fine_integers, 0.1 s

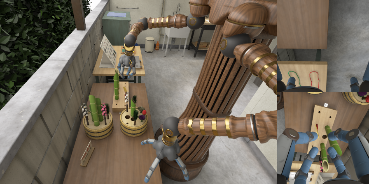R 604 -125 366, 11 -3 -99, 83 -55 11, 43, tips 0 -31 179, 31 0 178, 0 31 179, -31 0 179. L 428 518 227, 0 -1 -100, -72 -69 0, 195, tips 0 136 159, 138 0 162, 0 -138 162, -138 0 162. Base. Camera 633 910 1004, -11 -78 -62, -99 10 5
60352,-12499,36568,26914,14510,1325,4304,0,-3150,17857,3148,-4,17838,-3,3115,17916,-3094,-25,17936,42831,51825,22733,28824,-12373,62,19540,0,13646,15906,13799,49,16205,-13,-13810,16185,-13784,-8,16171,0,0,0

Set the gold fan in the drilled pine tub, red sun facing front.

60475,-16925,36186,25691,16472,2130,4287,0,-3087,17887,3158,-4,17841,-5,3127,17913,-3107,-26,17932,42858,51818,22746,28825,-12377,48,19540,0,13637,15911,13793,53,16212,-14,-13804,16201,-13734,-33,16149,-6,-1,1
